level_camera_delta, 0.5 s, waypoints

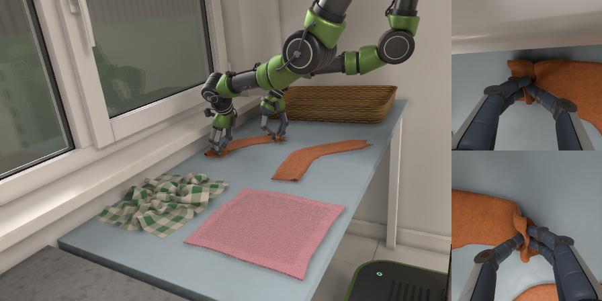R 134 432 1260, 3 100 1, 96 -3 28, 1, tips 0 -11 145, 12 7 147, -12 7 147. L -75 432 1167, -28 96 3, 62 16 77, 0, tips 0 7 144, 12 -2 147, -12 -8 146. Base. Camera 1231, -4 35 94, 99 12 0

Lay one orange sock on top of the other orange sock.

R543416471500500500499t500519490i500484493m500482492 L545417465503490485500t500478487i500522488m500518491 B500500500
